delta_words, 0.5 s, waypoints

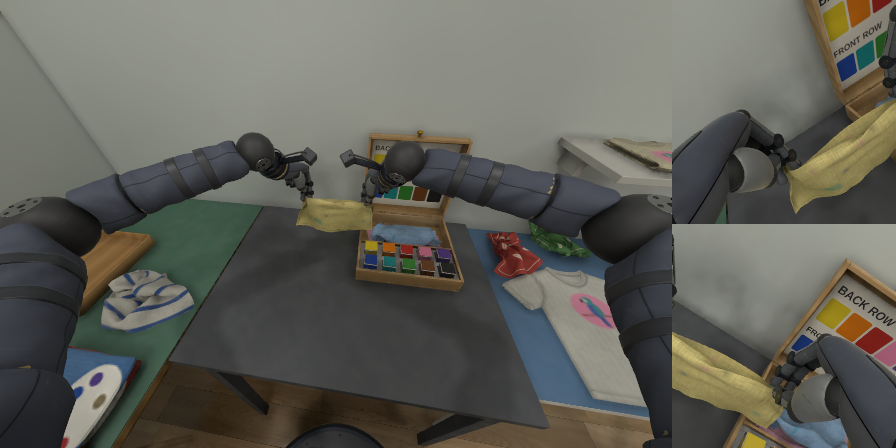R 86 371 505, -17 98 9, 8 -8 99, 0, tips 17 47 122, 25 57 126, 6 55 124, -10 43 55, -22 42 50. L -83 371 529, 19 98 4, -23 8 -97, 0, tips 16 -66 114, 25 -45 123, 5 -39 118, -10 -43 56, -22 -42 51. Base. Head 5 42. Camera 1368, 0 67 74, 100 0 0

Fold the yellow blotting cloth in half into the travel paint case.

R right 72 up 1 near 12 tipaway 0t500508497i497492497m500495497r500500500l500500500 L right 72 up 2 near 13 tipaway 1t502493496i495509495m500502499r500500500l500500500 B500500500 E500500
